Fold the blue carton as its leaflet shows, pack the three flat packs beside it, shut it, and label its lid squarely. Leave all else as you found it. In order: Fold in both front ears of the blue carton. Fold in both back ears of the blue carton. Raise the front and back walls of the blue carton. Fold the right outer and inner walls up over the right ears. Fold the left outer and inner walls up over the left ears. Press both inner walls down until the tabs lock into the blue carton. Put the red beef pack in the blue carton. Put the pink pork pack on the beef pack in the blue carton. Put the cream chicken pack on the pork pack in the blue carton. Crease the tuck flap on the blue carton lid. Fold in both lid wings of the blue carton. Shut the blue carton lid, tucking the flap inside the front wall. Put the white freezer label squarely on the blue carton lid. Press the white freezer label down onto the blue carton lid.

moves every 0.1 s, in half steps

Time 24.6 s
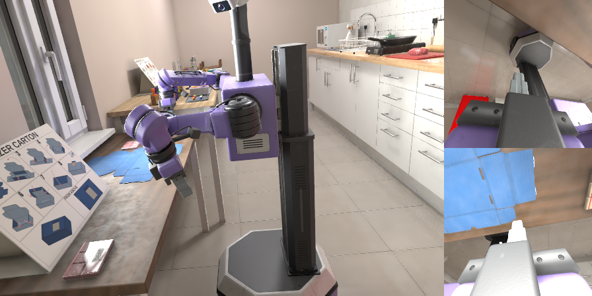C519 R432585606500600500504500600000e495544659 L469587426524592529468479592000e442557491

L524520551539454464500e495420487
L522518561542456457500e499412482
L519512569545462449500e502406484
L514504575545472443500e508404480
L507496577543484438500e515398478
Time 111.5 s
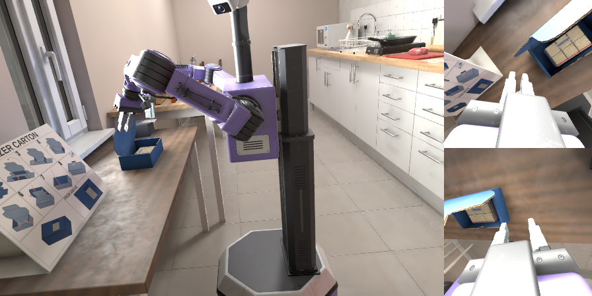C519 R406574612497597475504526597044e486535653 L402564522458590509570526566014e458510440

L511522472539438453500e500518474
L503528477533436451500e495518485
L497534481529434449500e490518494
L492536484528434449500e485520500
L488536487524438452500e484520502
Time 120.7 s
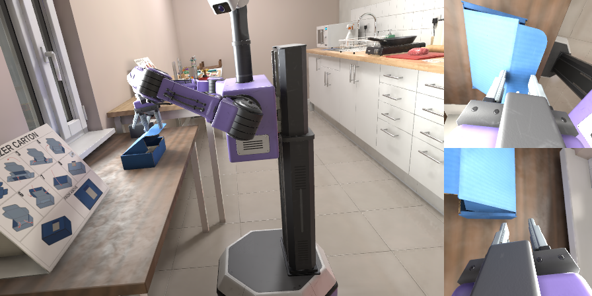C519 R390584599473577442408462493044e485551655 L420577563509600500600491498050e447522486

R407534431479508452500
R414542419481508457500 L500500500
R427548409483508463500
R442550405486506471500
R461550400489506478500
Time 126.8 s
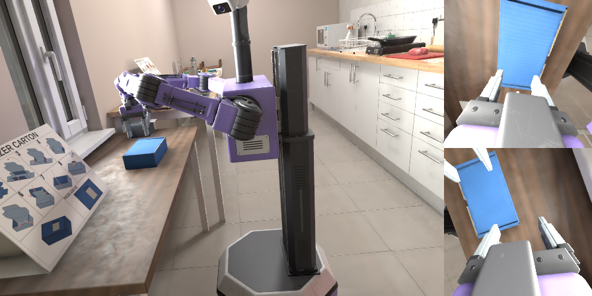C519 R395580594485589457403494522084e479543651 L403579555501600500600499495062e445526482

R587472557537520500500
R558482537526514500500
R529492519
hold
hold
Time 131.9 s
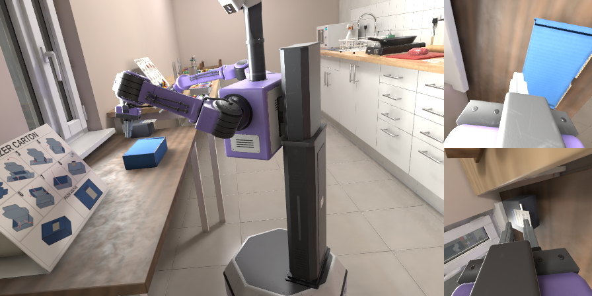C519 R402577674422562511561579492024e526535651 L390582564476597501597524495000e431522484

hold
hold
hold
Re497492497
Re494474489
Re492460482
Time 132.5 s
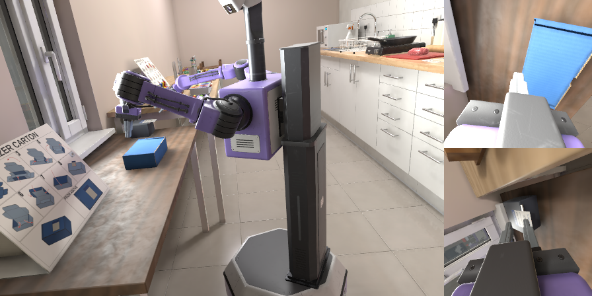C519 R401577674422562511561579491024e526534650 L390582564476597501597524495000e431522484

R500500500e487450475
Re485452472
Re482454471
Re482458471
Re482462471
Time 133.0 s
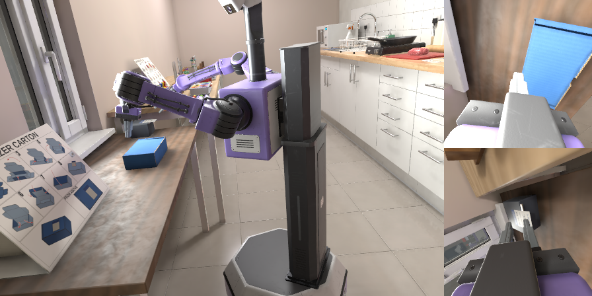C519 R401577674422562511561579491024e523525645 L390582564476597501597524495000e431522484

Re482466471
hold
hold
hold
hold
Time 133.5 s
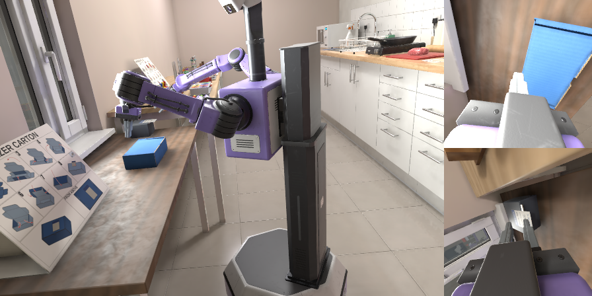C519 R401577674422562511561579491024e521521641 L390582564476597501597524495000e431522484

hold
R500502500500500504500
R503518497504502528500
R510536491508504555500
R517550485512506576500
R521550487514508586500
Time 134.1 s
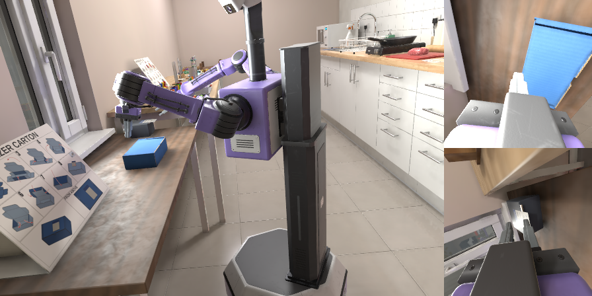C519 R402582673411544514543590493024e526526647 L390581564476597501597524495000e431522484

R515546491516510582500
R503540497513510573500
R486532503509506551500
R468524504
R456512508
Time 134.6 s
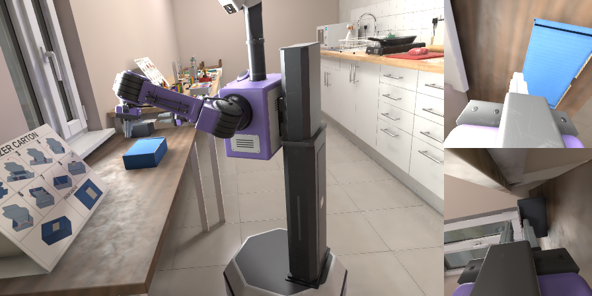C519 R401590672402502521502600500024e529550655 L390581564476597501597524495000e431522484

R454506507
R465500505
hold
hold
hold
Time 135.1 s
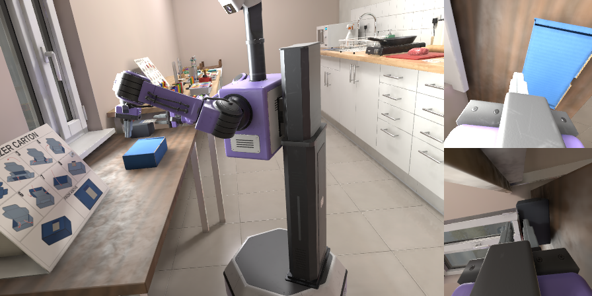C519 R395591673402500520500600500024e523553652 L390581564476597501597524495000e431522484

R500500500
hold
R500500500500500500476
hold
hold
hold
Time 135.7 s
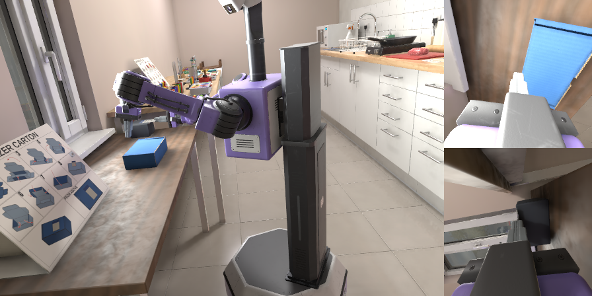C519 R395591673402500520500600500000e523553652 L390581564476597501597524495000e431522484

hold
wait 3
R502498501
R511494500
R524484499
R536466496
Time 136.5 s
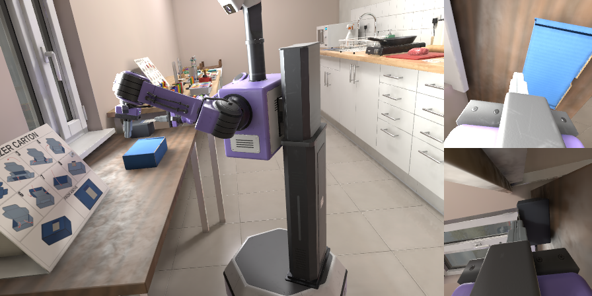C519 R397590673402500520500600500000e524552652 L390582564476597501597524495000e431522484

R542448487500500500500
R538438455
R534438417500500496500
R531444378
R527452355500500494500
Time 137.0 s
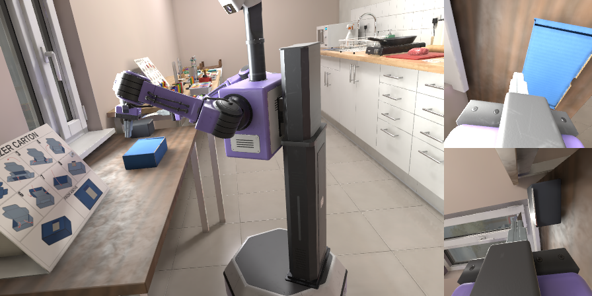C519 R404578661402501521501600500000e533543655 L390582564476597501597524495000e431522484

R524460343500500494500
R521466338499502491500
R520474335499502491500
R521480333
R521494333501502492500
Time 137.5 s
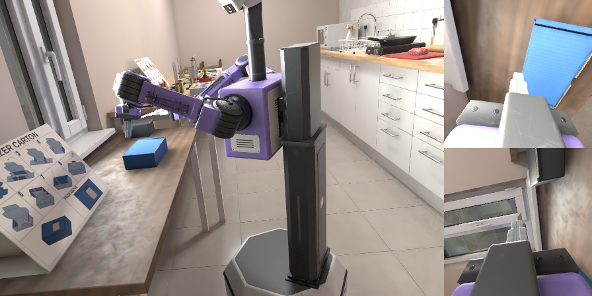C519 R408572629402506521506600499000e529530650 L390581564476597501597524495000e431522484

R523504334
R522520336501500492500
R522530336500500494500
R521536338499500493500
R521542338499502493500
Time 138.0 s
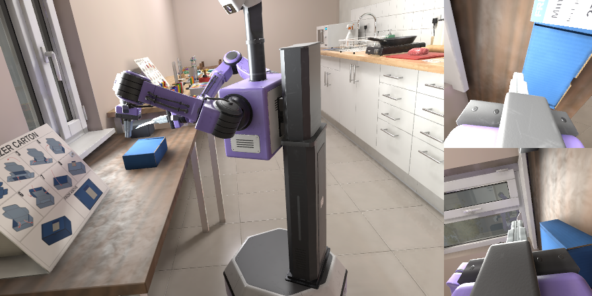C519 R412576597403510522510599499000e514523638 L390581564476597501597524495000e431522484

R521540344499500493500
R520538357500500494500
R514528391500500496500
R509518430
R506510466
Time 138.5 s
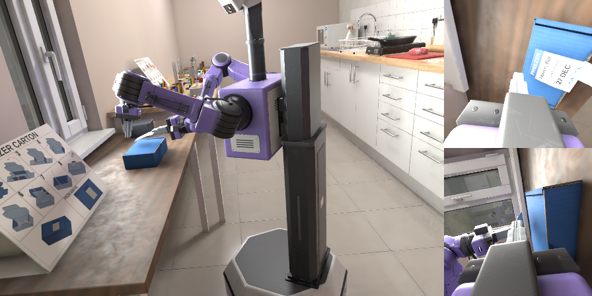C519 R415583574403513522514599499000e499524621 L390581564476597501597524495000e431522484

hold
hold
hold
hold
R500510500 L516508509499500491500
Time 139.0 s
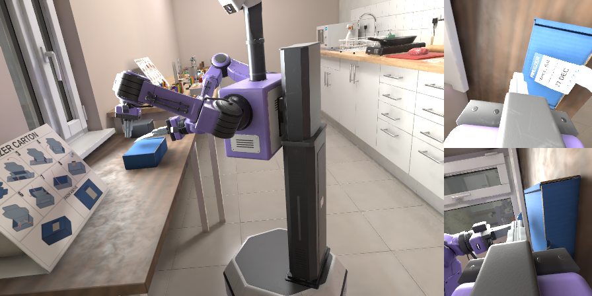C519 R416583573403513522514599499000e498524620 L390582564476597501597524495000e431522484

R503518499 L532518517499500482500
R503528499503502499500 L545526527498500473500
R504530500 L547530528497500471500e493524532
R503532499 L539538525499500471500
R503528499 L528544520500500474500
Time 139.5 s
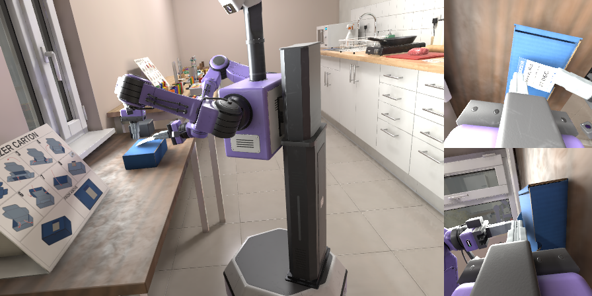C519 R416588573404514523514599500000e496526618 L398587568493600500600507495000e430525489

R501520498 L516544513499500480500
R500512500 L510538508
L504530502
L502524501
L500516500
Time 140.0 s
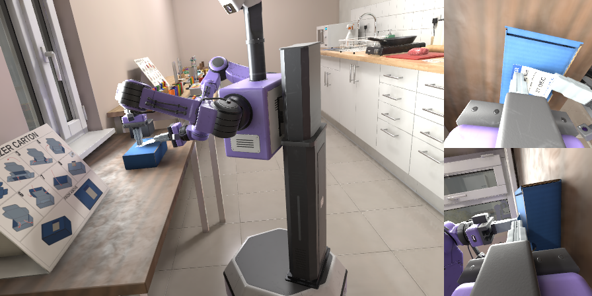C519 R416590573404514523514599500000e495527617 L399594570500600500600500495000e429529492

L500510500
hold
hold
R502500501500500500512
hold
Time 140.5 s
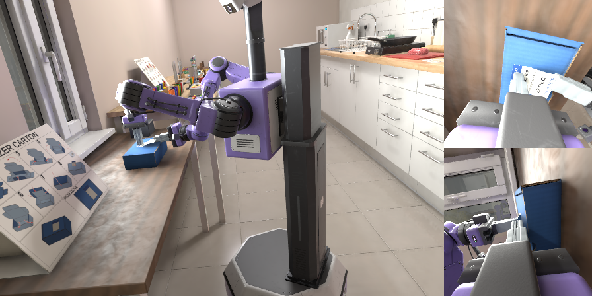C519 R416590573404513523514599500012e495527617 L399594570499600500600501495000e429530492

hold
R500502500
hold
hold
hold
R500498500
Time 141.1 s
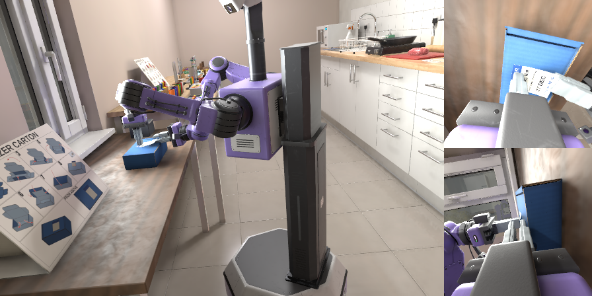C519 R416590573404513523514599500012e495527617 L399594570499600500600501495000e429530492

R501494503
R503492519
R506492539
R509492556
R517488563 L500504500
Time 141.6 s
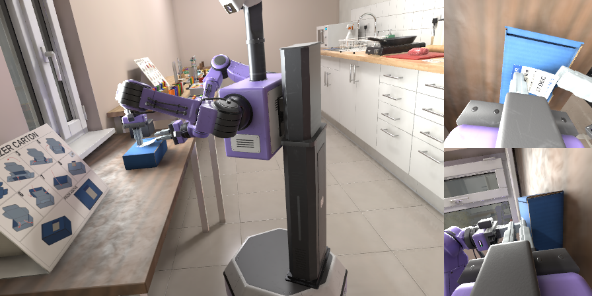C519 R417588578404514523514599500012e498526621 L399594570499600500600501495000e429530492

R532470565 L503494499
R546454562e567466562 L509484499
R540456545e557470550 L529482497
R526470526 L549484496
L549500496
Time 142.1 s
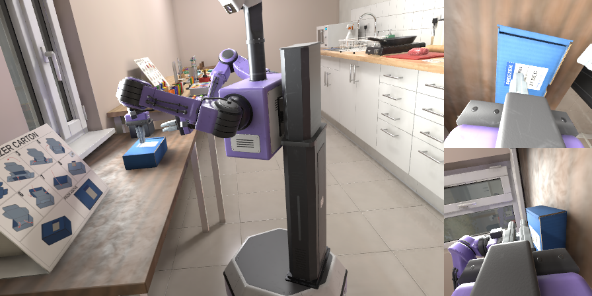C519 R424582588404514523514599500012e508520631 L404591570499600500600501495000e429528490

L534514497
R500500500 L516522498
L506520500
L504514502
L502506501
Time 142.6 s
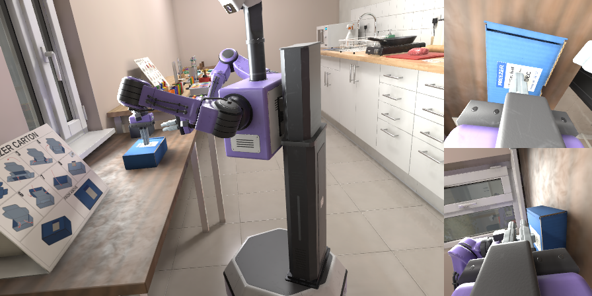C519 R424581588404514523514599500012e509520631 L407594569499600500600501495000e429527489

L504496500
L511486500e500500496
L530482500
L546482498
L546498498
